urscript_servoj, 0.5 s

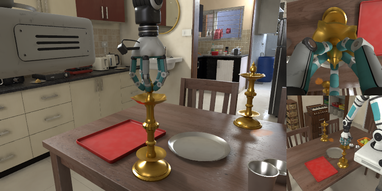R joints 11 22 131 0 27 -26, 441 -72 299, 0 0 -100, 96 27 0, 25, tips 0 -20 146, 20 -6 146, 13 17 146, -12 17 146, -19 -6 146. Torso joints 862. Base. Camera -119 -356 430, 85 47 -25, 48 -88 -3
servoj([0.1867, 0.3789, 2.2889, -0.0049, 0.4717, -0.4595])
rq_move(215)
set_thumb([0.000, -0.020, 0.146])
set_index([0.020, -0.006, 0.146])
set_middle([0.013, 0.017, 0.146])
set_ring([-0.012, 0.017, 0.146])
set_little([-0.019, -0.006, 0.146])
set_torso([0.862])
set_base([0.000, 0.000, 0.0000])

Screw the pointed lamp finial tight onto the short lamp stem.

servoj([0.1847, 0.3801, 2.2864, 0.0014, 0.4775, 0.5796])
rq_move(238)
set_thumb([0.000, -0.011, 0.142])
set_index([0.010, -0.003, 0.140])
set_middle([0.006, 0.006, 0.139])
set_ring([-0.005, 0.008, 0.140])
set_little([-0.011, -0.005, 0.142])
set_base([0.000, 0.000, -0.0001])
